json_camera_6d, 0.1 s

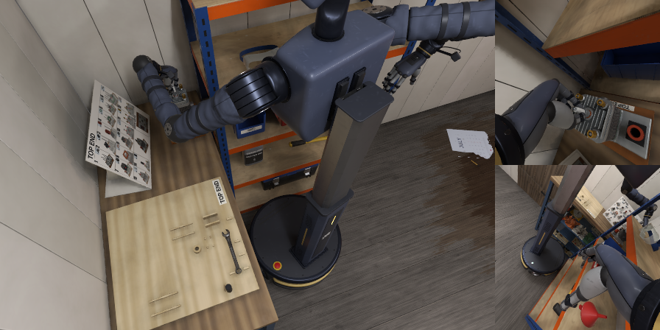R 613 -310 1251, 3 55 83, -88 41 -24, 96, tips 15 -12 123, 21 106 124, 4 106 125, -13 107 122, -28 104 102. L -316 -330 1347, 3 55 84, -41 77 -49, 2, tips 15 -33 125, 17 -55 126, 6 -45 70, -10 -40 63, -21 -41 56. Base. Camera 1135, -4 -55 -83
{"right": {"position": [0.613, -0.310, 1.251], "rotation": [0.469, 0.726, -0.503, -0.882, 0.408, -0.235], "gripper": 0.096, "thumb": [0.015, -0.012, 0.123], "index": [0.021, 0.106, 0.124], "middle": [0.004, 0.106, 0.125], "ring": [-0.013, 0.107, 0.122], "little": [-0.028, 0.104, 0.102]}, "left": {"position": [-0.316, -0.330, 1.347], "rotation": [0.910, 0.333, -0.248, -0.414, 0.769, -0.486], "gripper": 0.002, "thumb": [0.015, -0.033, 0.125], "index": [0.017, -0.055, 0.126], "middle": [0.006, -0.045, 0.070], "ring": [-0.010, -0.040, 0.063], "little": [-0.021, -0.041, 0.056]}, "base": [0.000, 0.000, 0.000]}

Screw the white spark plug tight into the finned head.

{"right": {"position": [0.613, -0.310, 1.251], "rotation": [0.469, 0.725, -0.503, -0.882, 0.408, -0.235], "gripper": 0.096, "thumb": [0.015, -0.012, 0.123], "index": [0.021, 0.106, 0.124], "middle": [0.004, 0.106, 0.125], "ring": [-0.013, 0.107, 0.122], "little": [-0.028, 0.104, 0.102]}, "left": {"position": [-0.317, -0.330, 1.348], "rotation": [0.909, 0.333, -0.249, -0.415, 0.769, -0.487], "gripper": 0.000, "thumb": [0.014, -0.049, 0.121], "index": [0.019, -0.041, 0.121], "middle": [0.006, -0.045, 0.070], "ring": [-0.010, -0.040, 0.063], "little": [-0.021, -0.041, 0.056]}, "base": [0.000, 0.000, 0.000]}
